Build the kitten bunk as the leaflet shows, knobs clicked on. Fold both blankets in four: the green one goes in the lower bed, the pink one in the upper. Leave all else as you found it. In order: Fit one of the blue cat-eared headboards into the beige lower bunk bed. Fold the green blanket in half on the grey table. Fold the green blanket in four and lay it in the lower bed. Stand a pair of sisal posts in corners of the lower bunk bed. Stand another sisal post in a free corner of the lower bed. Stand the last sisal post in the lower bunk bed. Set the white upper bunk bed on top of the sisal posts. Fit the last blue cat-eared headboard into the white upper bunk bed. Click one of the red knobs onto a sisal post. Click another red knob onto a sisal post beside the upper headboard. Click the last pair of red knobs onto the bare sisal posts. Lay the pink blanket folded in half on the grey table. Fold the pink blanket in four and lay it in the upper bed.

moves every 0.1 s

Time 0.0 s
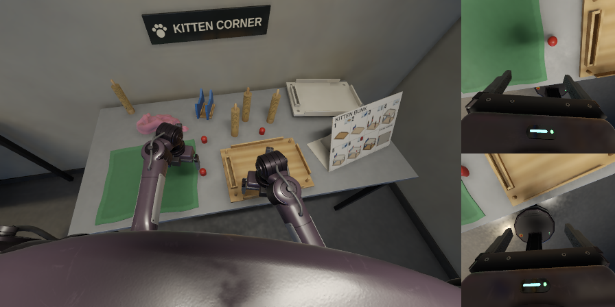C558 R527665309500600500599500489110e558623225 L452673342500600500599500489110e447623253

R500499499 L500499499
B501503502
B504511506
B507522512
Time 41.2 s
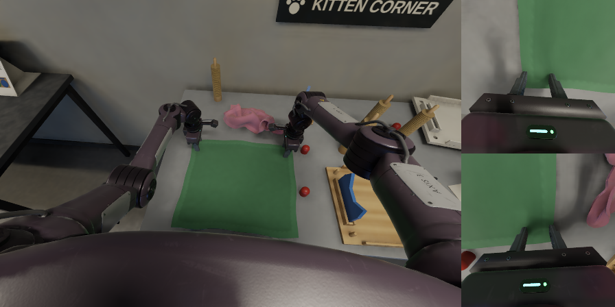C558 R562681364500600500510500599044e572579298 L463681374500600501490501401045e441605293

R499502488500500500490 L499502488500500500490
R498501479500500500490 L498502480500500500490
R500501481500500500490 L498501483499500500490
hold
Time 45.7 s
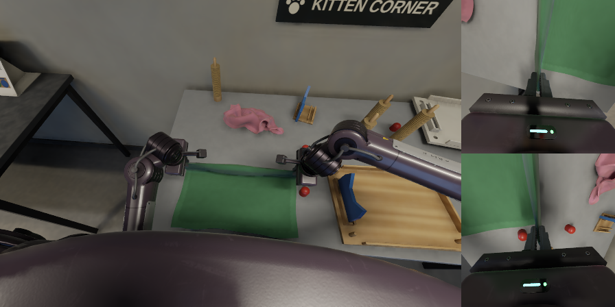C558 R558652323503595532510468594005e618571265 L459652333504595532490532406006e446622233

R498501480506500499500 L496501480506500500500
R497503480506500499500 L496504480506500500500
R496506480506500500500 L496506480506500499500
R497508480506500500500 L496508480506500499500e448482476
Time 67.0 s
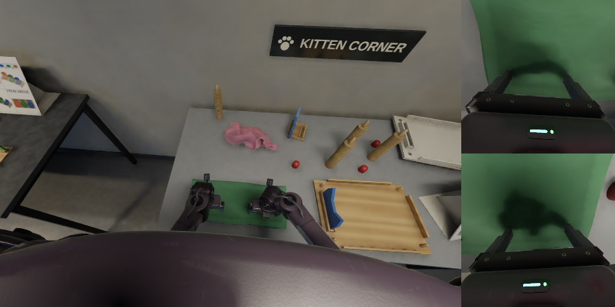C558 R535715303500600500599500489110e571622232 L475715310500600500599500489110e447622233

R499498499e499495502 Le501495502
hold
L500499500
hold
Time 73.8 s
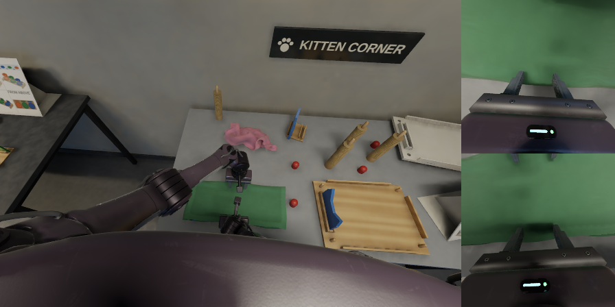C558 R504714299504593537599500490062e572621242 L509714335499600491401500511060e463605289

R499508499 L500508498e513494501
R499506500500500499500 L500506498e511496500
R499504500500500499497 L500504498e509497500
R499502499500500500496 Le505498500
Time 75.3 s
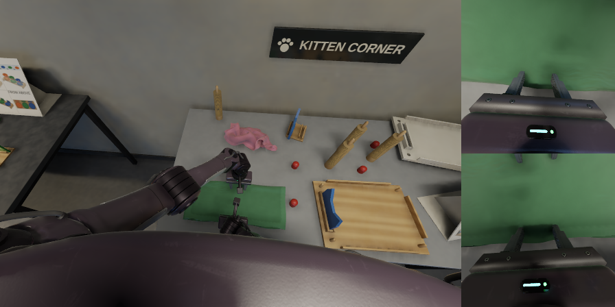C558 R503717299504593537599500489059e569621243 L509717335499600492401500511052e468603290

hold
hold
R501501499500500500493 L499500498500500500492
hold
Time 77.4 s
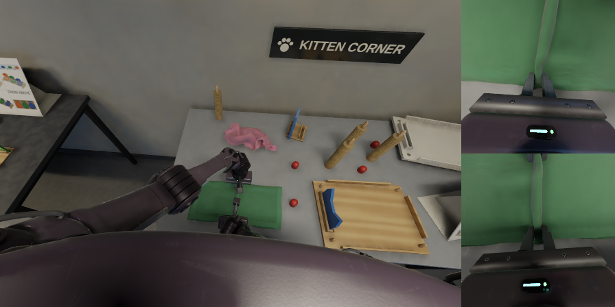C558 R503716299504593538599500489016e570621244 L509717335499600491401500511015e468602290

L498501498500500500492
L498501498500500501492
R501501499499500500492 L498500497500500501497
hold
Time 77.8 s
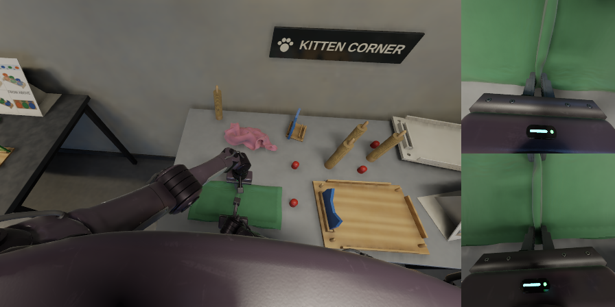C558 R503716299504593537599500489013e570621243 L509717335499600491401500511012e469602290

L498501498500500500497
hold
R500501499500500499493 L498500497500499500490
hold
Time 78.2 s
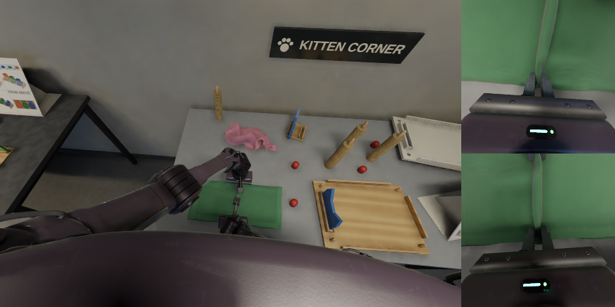C558 R503716299505593537599499489012e570621244 L509717335499600491401500510011e468602290

R500501499500500500500 L498501498500500500494
L498501498500500500495
L498500498500500500495
hold
hold
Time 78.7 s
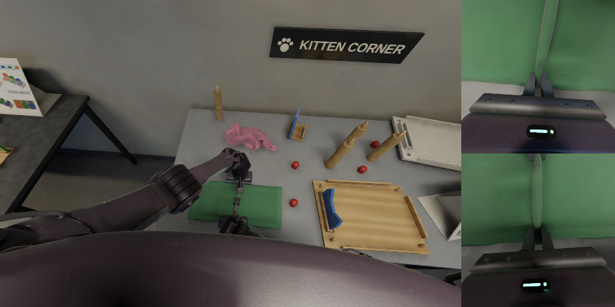C558 R503716299504593537599500489012e570621243 L509717335499600491401500511011e469602290

hold
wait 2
R501500499 L498499498e494506496
R501498499500499499500 L497497498501499499500e486510495
R501494499501499498500 L497493498501499498500e483511495
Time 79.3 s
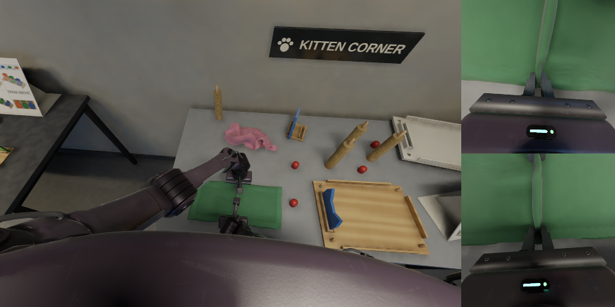C558 R503716299505593537600499490012e570621243 L509716335500600492401501510011e465604288

R501489499501498497500 L497489498500499498500
R502485499501498497500 L497485498501498497500
R503482499501498496500 L497482498501497496500
R503480499501497495500 L497479498501497495500
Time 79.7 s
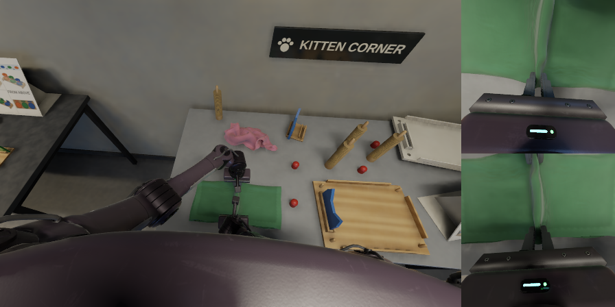C558 R504709299508592539600494493012e573620245 L508709334505600493400506507011e455610284

R502478500501496495500 L497477499502496495500
R503477500501495494500 L496477500502495495500
R504477500501494494500 L496477499501495495500
R506478500501493494500 L495478499501494495500
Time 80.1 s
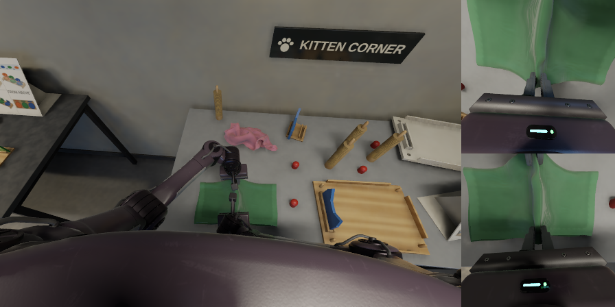C558 R506699299513590541599485502012e577617251 L507699334514599496401514500010e446615279

R506480501501492494500 L495479499501492495500
R506481501501491495500 L494481499501491495500
R506483501501491495500 L494483499501490495500
R506483502502490495500 L494483499501490495500
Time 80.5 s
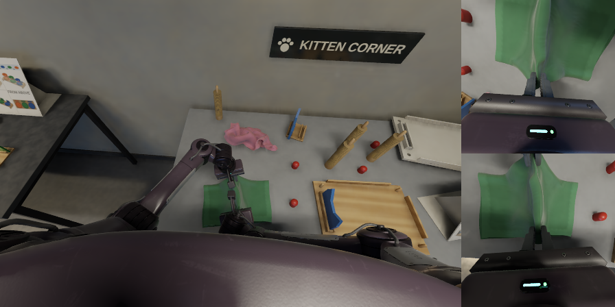C558 R509691300514589544596477515012e582614256 L504691334522598501403522486009e441618272

R506483503502490495500 L494483500501490495500
R506484503501490495500 L494484500501490495500e497505485
R506484502501490495500 L494484499501490495500e499505484
R506483503501490495500 L494483499501490495500
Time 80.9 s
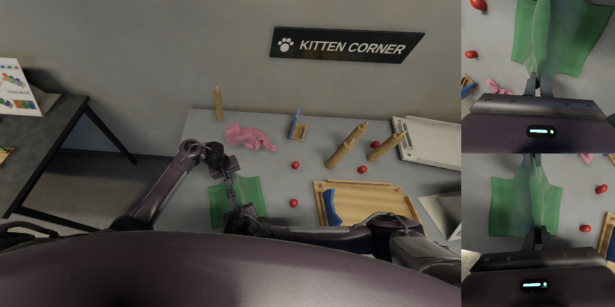C558 R512683301513587548591470530012e587609262 L501684335529596506409529472009e439620265

R507483504501490495500 L494483500501490496500
R506484506501490496500 L495484502501489496500
R506484508501490496500 L495484502501489495500
R506483510501489496500 L495483502501490495500
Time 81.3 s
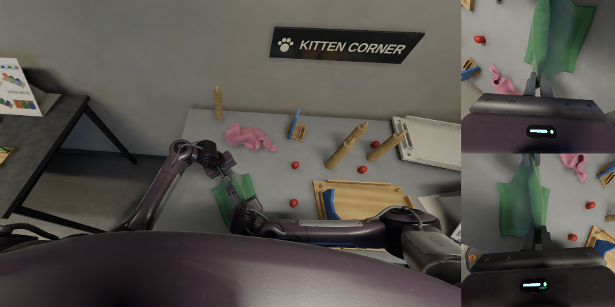C558 R515676305511585551582463543011e592604264 L499677336534593512417536458009e438621259

R507483511502489496500 L496483503501490496500
R507483513502490497500 L497483504501489496500
R507484513501490497500 L497483504501489496500
R507484513501489496500 L496484504501489496500e506502491
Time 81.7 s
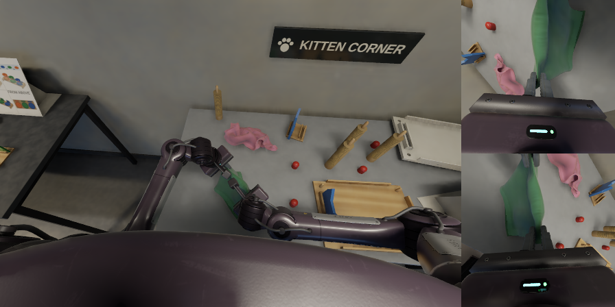C558 R518669311507584554572458555011e598601262 L497669338537591519427541446009e439622255

R506484513502489496500 L496483505501489496500e507502491
R506484513502490496500 L496483504501489496500e506501493
R506484513502489497500 L496483504501489496500e505501494
R506484513501489497500 L496484504501489496500e505501494
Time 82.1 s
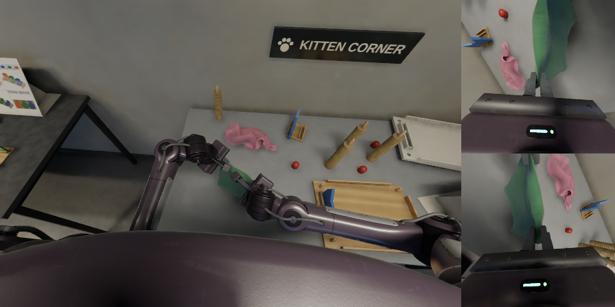C558 R521662317502582557559453566008e603599258 L495662340538588527440546435008e442623251

R506485513501490497500 L496485504501490496500e504501494
R506486515502490497500 L496486505502490496500e502500494
R505487517502489497500 L497487506501489496500e500501494
R505490518502489497500 L498489506501489496500e498500496
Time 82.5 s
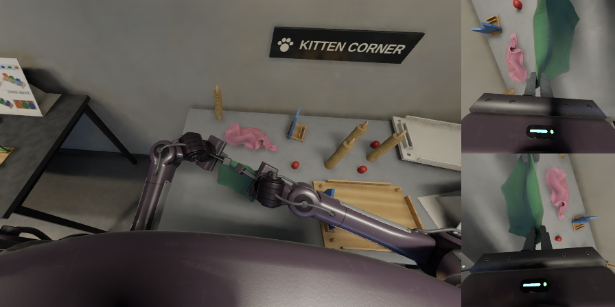C558 R524656325496581558545449573008e605601252 L494656343539586534454550427008e443623248

R504492519502489497500 L498491506502489496500e494500496
R504493520502489497500 L498492507502489497500
R504494520501489497500 L498493507502489497500
R504494519501490497500 L499494506502489497500
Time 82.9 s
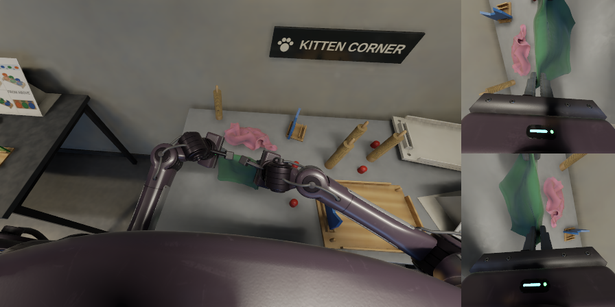C558 R526653334490580559530446579008e604602250 L493653347536583543469554422008e440623246

R503494519501490498500e499497510 L499495506501489497500
R503494518502490498500e500495511 L499494506501490497500
R504494517502491498500e499496510 L499494506502491497500
R503495515501492498500 L499495504502492498500
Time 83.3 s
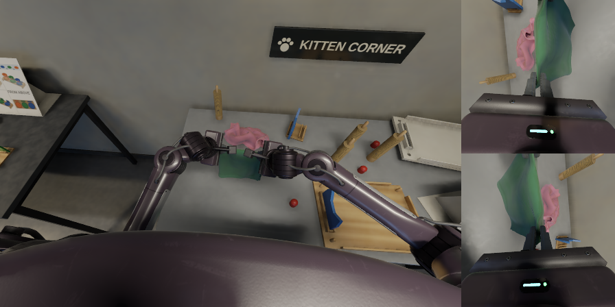C558 R528651342484579559517444581008e604601254 L493651350533581549483556419008e435623246

R502495512501493498500 L498496503501493498500
R501496509501494498500 L498496503501495498500
R501497508501496499500 L499497502501496499500
R501498505500497499500 L499497501501496499500
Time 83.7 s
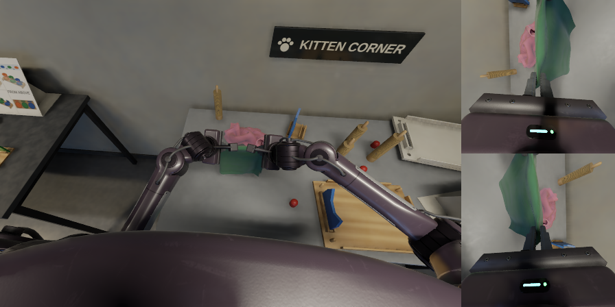C558 R528650347481579558510443581008e604600257 L493650351530580552490557419008e432622247

R501499502500498499500 L499498501
hold
hold
R500499499
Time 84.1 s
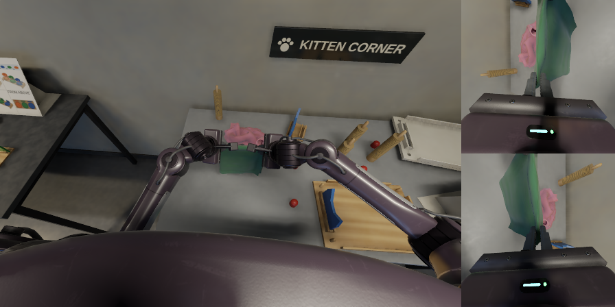C558 R528650347480579558508443582008e604599257 L493650351530579553491557419008e431622247

hold
hold
hold
hold
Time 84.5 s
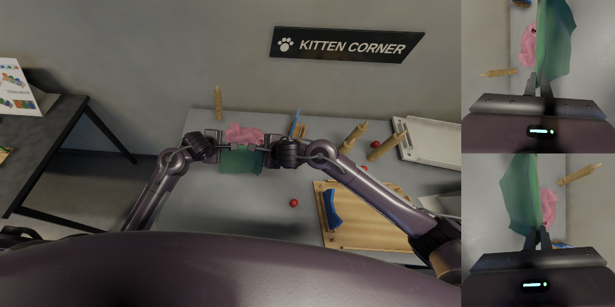C558 R529650348480579558508443581008e604599257 L493650351530579553491557419008e431622247

hold
hold
hold
hold
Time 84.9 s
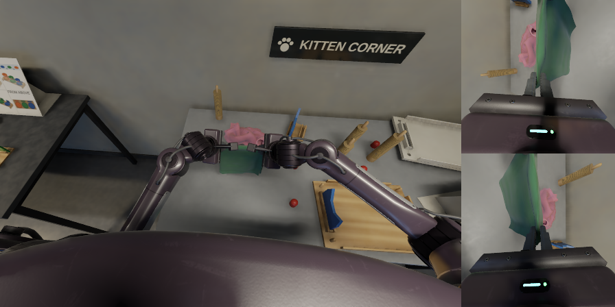C558 R529650348480579558508443581008e604599257 L493650351530579553491557419008e431622247

hold
hold
hold
B500497500
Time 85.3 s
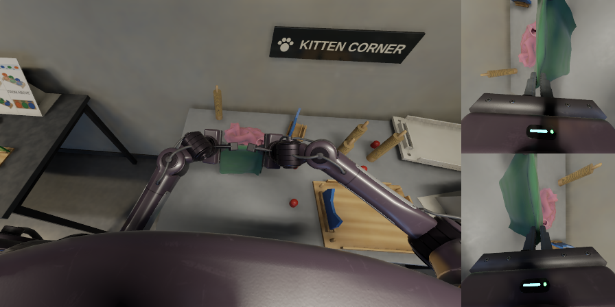C558 R529650348480579558508443581008e604599257 L493650351530579553491557419008e431622247

B500491500
B500484500
B500479500
L504498498 B500474500
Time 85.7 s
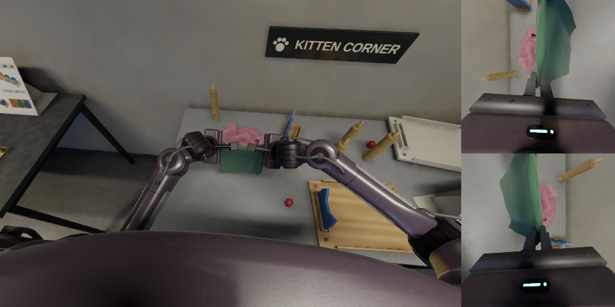C558 R529650347481579558508443581008e603599257 L494650351530579553491557419008e431622247

B500468500
B500463500
B500459500
B500455500
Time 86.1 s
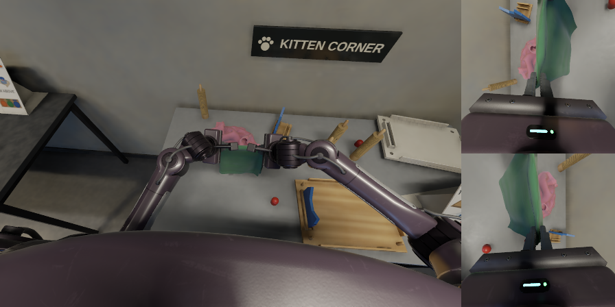C558 R529650347481579558508443581008e602599258 L493650351530579553491557419008e430622247

B500451500
B500447500
B500444500
B500441500
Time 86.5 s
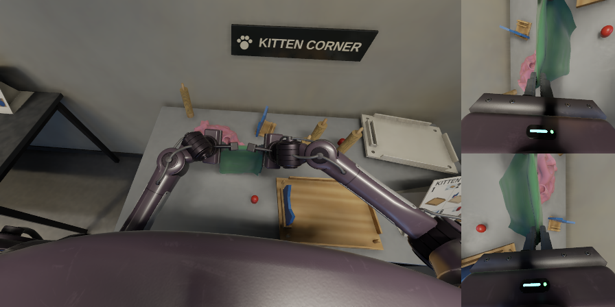C558 R529650347481579558508443581008e601599258 L493650351530579553491557419008e429622247

B500439500
B500438500
B500438500
B500437500
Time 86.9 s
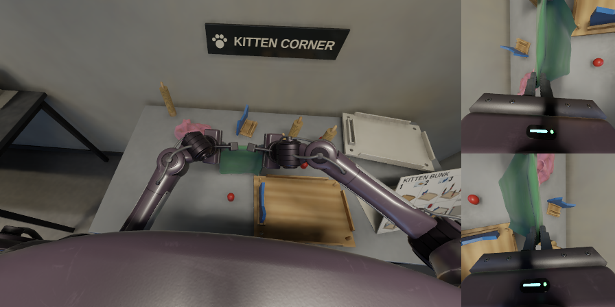C558 R528650348480579558508443581008e600599258 L493650351530579553491557419008e428622247

B500437500
B500438500
B500439500
B500441500
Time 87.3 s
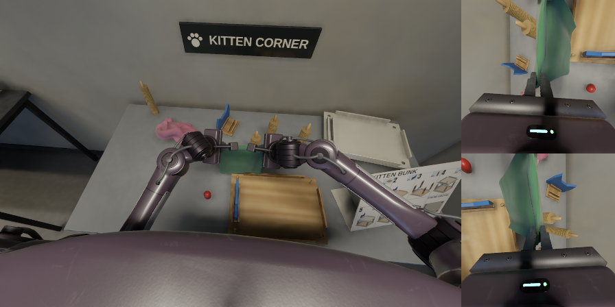C558 R528650348480579558509443581008e600599258 L493650351530579553491557419008e428622247

B500443500
B500446500
B500449500
B500453500
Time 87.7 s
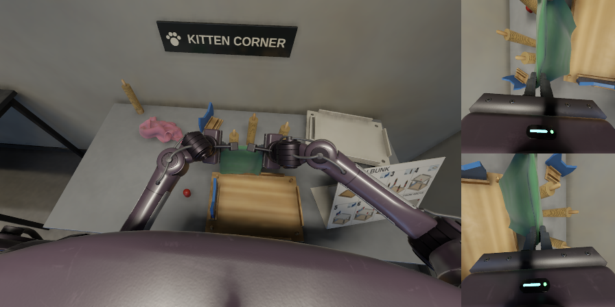C558 R528650348480579558509443581008e600599258 L493650351530579553491557419008e428622247

B500458500
B500462500
B500467500
B500472500
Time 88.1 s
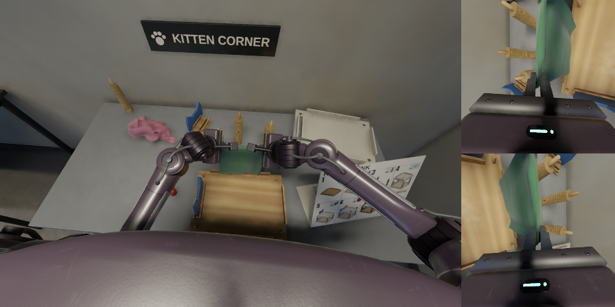C558 R528650348480579558509443581008e601599258 L493650351530579553491557419008e429622247

B500478500
B500483500
B500489500
hold
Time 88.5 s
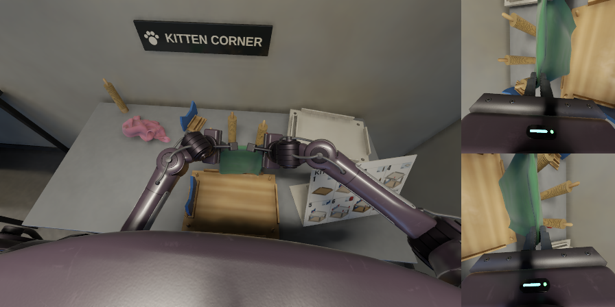C558 R528650348480579558509443581008e602599258 L493650351530579553491557419008e430622247

hold
hold
hold
hold
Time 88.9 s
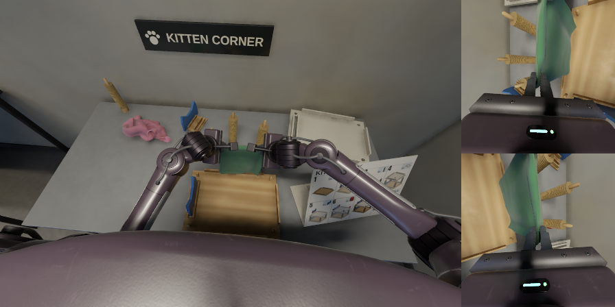C558 R529650347481579558508443581008e604599257 L493650351530579553491557419008e432622247

hold
hold
hold
hold
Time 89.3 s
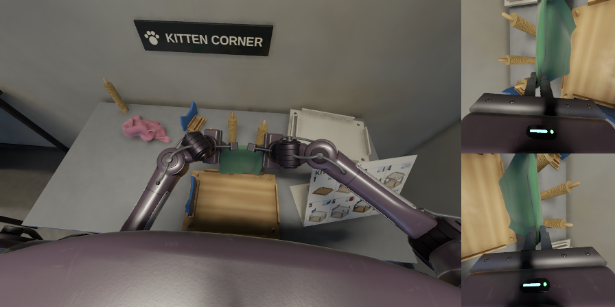C558 R528650348480579558509443581008e603599257 L493650351530579553491557419008e431622247

hold
R499499499
hold
hold
hold
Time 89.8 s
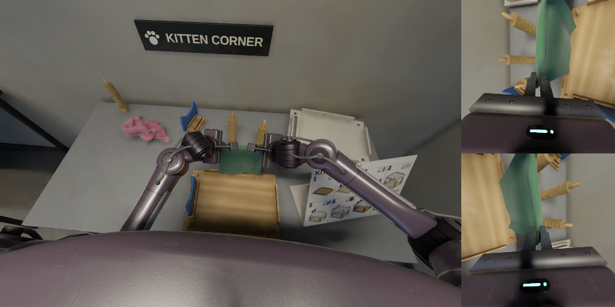C558 R528650348480579558508443581008e603599257 L493650351530579553491557419008e431622247

hold
R499500499 L499501499
R499502499 L499502499
R499505500500499500500 L499505499500499500500
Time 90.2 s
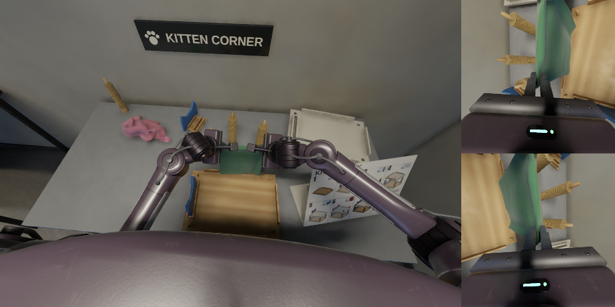C558 R528651348480579558508443581008e603599257 L493651351530579553491557419008e431622247

R499508501 L498508499500498500500
R499510501500499500500 L497510500
R499512501500498500500 L497512500500498500500
R498514500 L497515499
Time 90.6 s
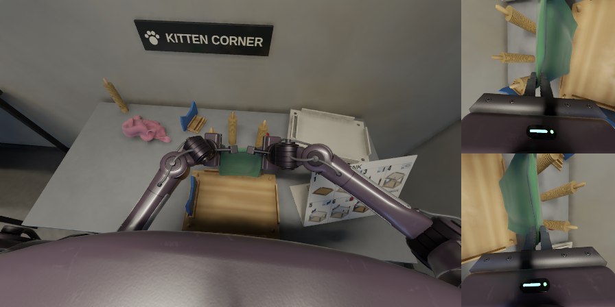C558 R528656349479579557507443582008e603600257 L492656352528580553493557418008e428622247

R499516499501499500500 L498517497
R499517496501499500500 L497518494500499499500
R499519492 L498517492
R499518489 L498517490501499500500
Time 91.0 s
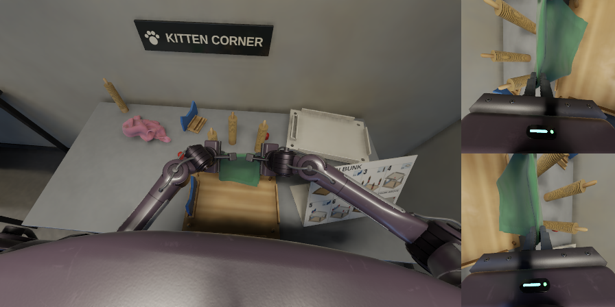C558 R527664347478579557506443582008e603601256 L492664350528580554494557418008e425621246

R499517488 L498517487
R499515486 L498516485
R499514484501500499500 L499514484
R499513482 L499513482501500500500
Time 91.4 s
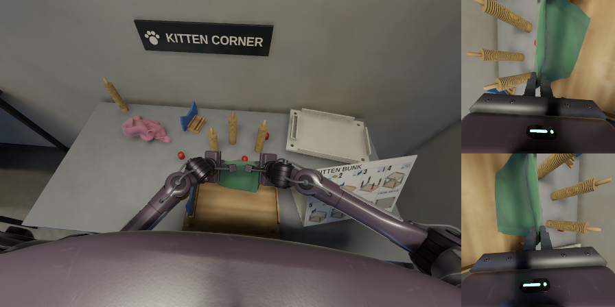C558 R527671341479579558506442581008e603602253 L491671343528579554494558419008e420620243

R499512482 L498512482
R499512482501499500500 L499513482501499500500
R499513482502499500500 L499513483
R499513482 L498513483501500500500
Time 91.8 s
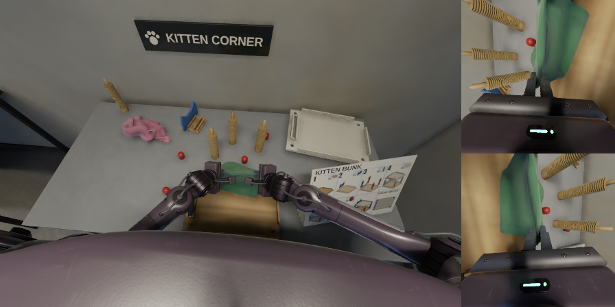C558 R526677333478578559506441580008e605602249 L491677336528579555494559419008e416618239

R499513483 L498512482502500499500e497498489
R499513483501500500500 L499513482
R499513482 L499513482
R499513483501500499500 L498513482501500500500
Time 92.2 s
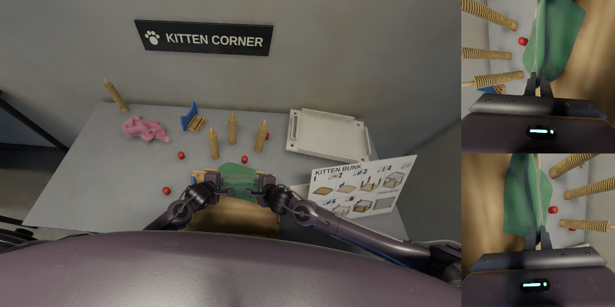C558 R526683326478577560506440580008e605603246 L490683328529577556495560420008e414617235

R499513482502500499500 L498512483
R498513482 L498513483501499500500
R499513483 L499513483502499500500
R499513483501500500500 L499513483502500500500
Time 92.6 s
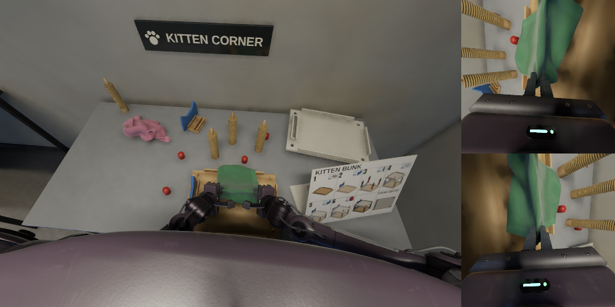C558 R525689319478576561506439579008e604604243 L490689321528576558495562421008e413616231

R499513483502500500500 L499513483
R499514483502500499500 L498513483502500500500
R498513484502500499500 L498514482
R499513483502500500500 L499513483502500500500
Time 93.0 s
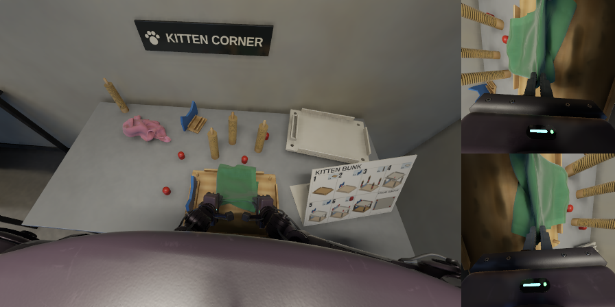C558 R525696311479575563505437577008e602606240 L489696314528575560494563423008e413615228

R499514483502500500500 L499513484502499499500
R499514484502500500500 L499513484502499499500
R499513484502500500500 L498513484503500500500
R499512485503500499500 L499513484
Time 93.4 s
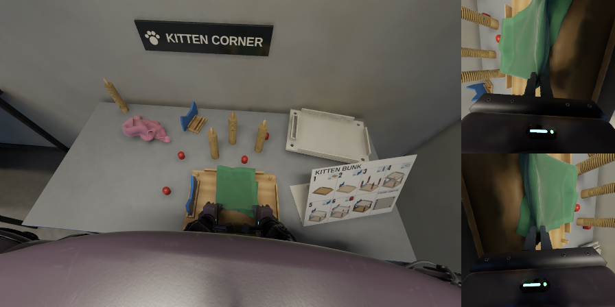C558 R524702305479573565505434575008e599609237 L489702307529573562495566425008e414615225

R499512485 L499512485502500500500
R499510486502500500500e494504498 L499510486503500500500
R499508486503500500500 L499508486503500500500
R500507487503501500500 L499507487502500500500
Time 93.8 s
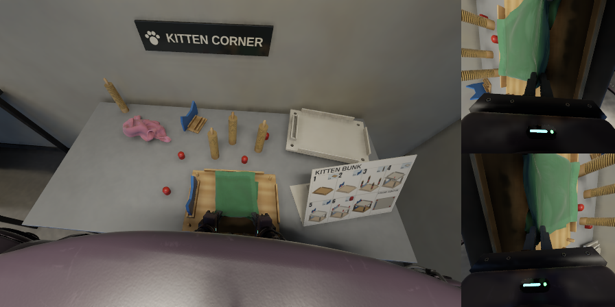C558 R524706299479570568505432573008e597611235 L488706301529571564495568427008e415615223

R499506488502500500500 L499506489502500500500
R499504491502500499500 L499504491503500500500
R499504493502500499500 L499503493
R500503495 L500502495501500499500
